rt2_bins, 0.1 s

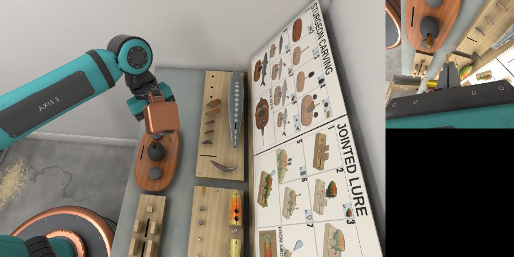R 617 -256 1054, -16 -42 -89, 92 -38 2, 2. Base. Camera 390 -524 1645, 40 30 -87, 56 -83 -3

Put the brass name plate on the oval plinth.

0 122 139 121 128 128 107 254 128 128 128
